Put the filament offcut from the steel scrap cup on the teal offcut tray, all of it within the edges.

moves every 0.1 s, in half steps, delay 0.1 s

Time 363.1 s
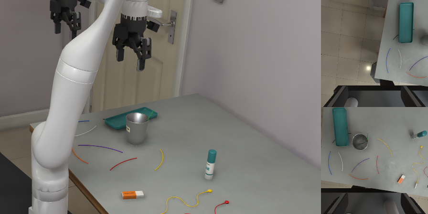C525 R489641619500600500569500428085e473564542 L430647690500600500569500428085e352564677

hold
R498508507503502495500
R497522518505506488500
R494538529506510479500
R495550539508514472500
R493550540510516470500e468494520
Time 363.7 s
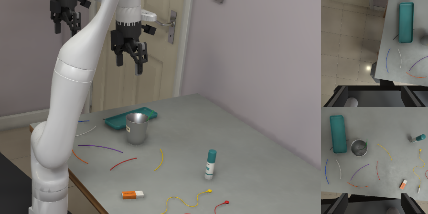C525 R488649625514599504563494423085e470563544 L430647690500600500569500428085e352564677

R494546537510514472500e467496522
R494542535511512474500e474498526
R497542532512512476500e480500531
R497542532510510476500e484502538
R498540530510510476500e487506546
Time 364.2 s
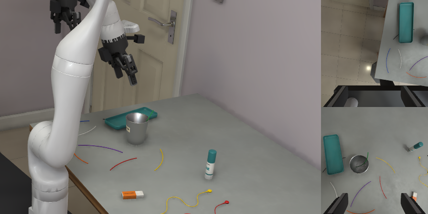C525 R488660634536593508551487415085e465563552 L430647690500600500569500428085e352564677

R500538529510512476500e484508551
R502538527510512476460e481510556
R504540528509510474460e477512561
R507540525509510474460e469516565
R509540524509512474500e465520571
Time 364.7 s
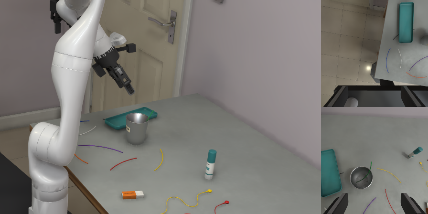C525 R489671642557582509538484409085e461566567 L430647690500600500569500428085e352564677

R513538523508514472500e460526577
R517538522510514470460e456532582
R524538518512514469500e450538584
R527536515510514470500e454544583
R530530510507510475500
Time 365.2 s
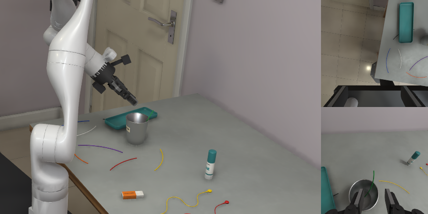C525 R495683648579562505519485403037e448576592 L430647690500600500569500428085e352564677

R527522507507506481500
R518512503503504491500
hold
hold
hold
R513510500501500498500
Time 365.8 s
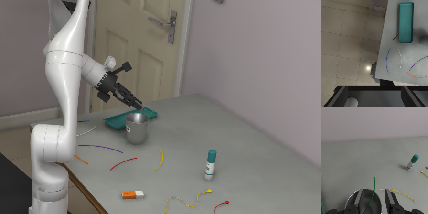C525 R498686649584555504514486402037e446581599 L430647690500600500569500428085e352564677

R526520503501500496500
R534526502498500494500
R534522502501498496463
R530518502
R521512502499500498500
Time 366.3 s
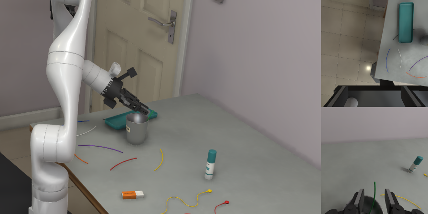C525 R505691649585552504514486402037e447584603 L430647690500600500569500428085e352564677

R509506502
hold
hold
hold
hold
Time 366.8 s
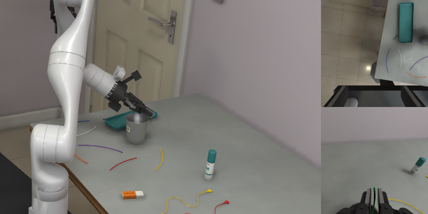C525 R508693649586551504514485402004e448585605 L430647690500600500569500428085e352564677

hold
R502478501499498502500
R507454502497496505500
R516436504497492509500e543454435
R523434506494488514500e565454424
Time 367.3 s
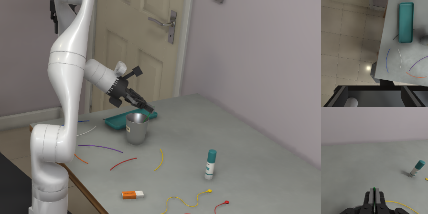C525 R509687650585553505516485402002e450582600 L430647690500600500569500428085e352564677

R524436510493486517500e566460422
R519452515491486519500e558472435
R518464520491486519500e552482449
R516472525491484519500e552490457
R513482530492482521500e557498468
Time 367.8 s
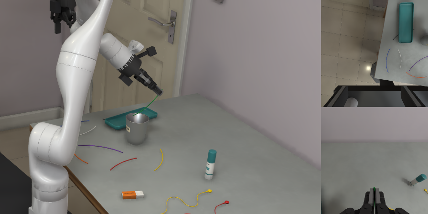C525 R514672654573567512533481408002e469572580 L430647690500600500569500428085e352564676

R509494537490480522500e565510481
R505506544488478524500e574522497
R498516551489478526500e576532511
R491526555489478526500e568540524
R484538559487478527500
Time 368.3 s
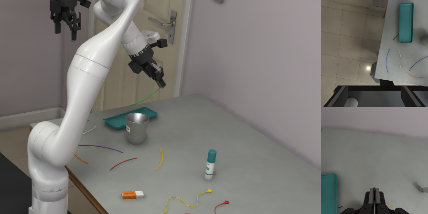C525 R516671664555582517553481417002e484577578 L430647690500600500569500428085e352564676

R481548562487478525500
R480554566488476524500
R474560568489476526500
R474564566489478526500
R475568564488478524500
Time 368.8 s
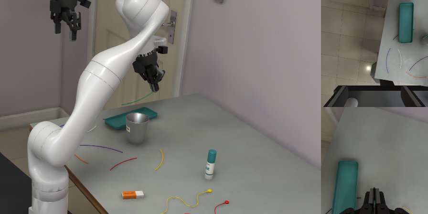C525 R510684682529595515574488433002e498593593 L430647690500600500569500428085e352564677

R478570561488478524500
R482568553490480524500e522602567
R486564544490480522500e512600561
R489556534493482517500e499584552
R492548523494486514500e494566542
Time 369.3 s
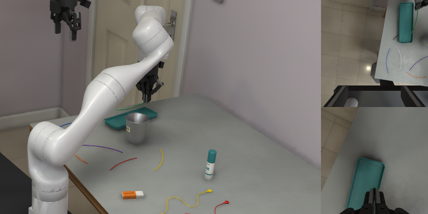C525 R505703697503600508587501451002e504620613 L430647690500600500569500428085e352564676

R497528511496494507500
hold
hold
hold
hold
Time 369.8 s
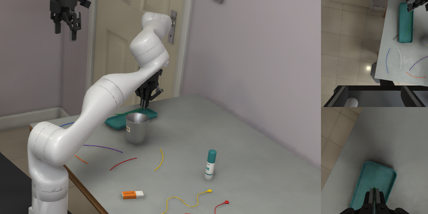C525 R504709701496600505590506456002e503629618 L430647690500600500569500428085e352564677

hold
hold
R502498499
hold
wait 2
R500514500
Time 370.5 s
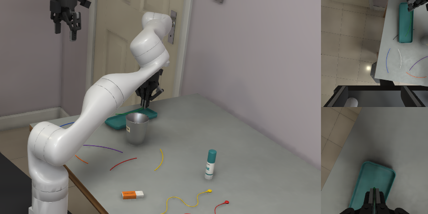C525 R504709700496600505590506456002e503629618 L430647690500600500569500428085e352564677

R500528500
R499532498
R502522499502500499500
R500514500
R500512500500500500510
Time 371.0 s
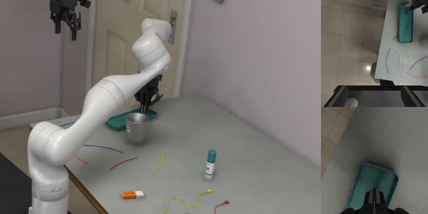C525 R504715700496600505590505456002e504630618 L430647690500600500569500428085e352564677

hold
R500502500
hold
hold
hold
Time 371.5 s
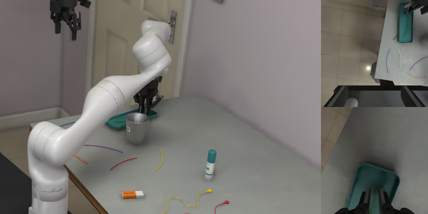C525 R504716700496600505590505456016e504631618 L430647690500600500569500428085e352564677

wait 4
R498500501
hold
hold
hold
R500478500
R500454500500500500540
R501426502502500499540
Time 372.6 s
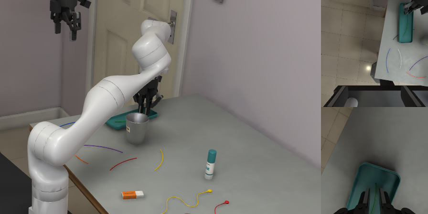C525 R504715700496600504590505456016e504630618 L430647690500600500569500428085e352564677

R498418501500500500540
R500422500500500500540
R500440500498500501540
R499472498498500501540
R500494500499500498540
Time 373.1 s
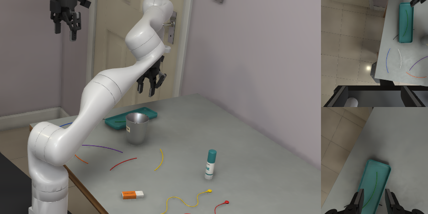C525 R504694701496600505590506456052e498623619 L430647690500600500569500428085e352564677

R500502500499500498529
hold
hold
hold
hold
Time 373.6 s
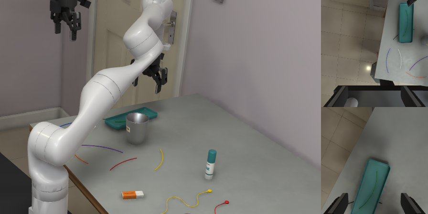C525 R504694700497600505590505456085e497623619 L430647690500600500569500428085e352564677

hold
hold
hold
hold
hold
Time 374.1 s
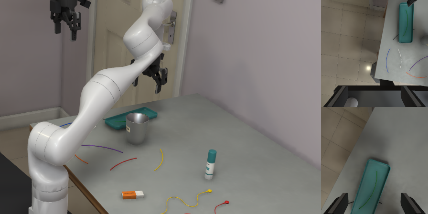C525 R504694700497600505590505456085e497623619 L430647690500600500569500428085e352564677

hold
hold
hold
hold
hold
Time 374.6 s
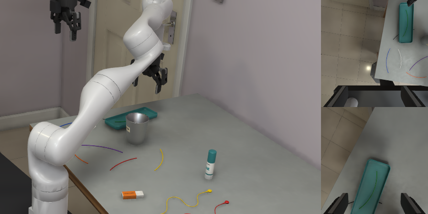C525 R504694700497600505590505456085e497623619 L430647690500600500569500428085e352564677

done
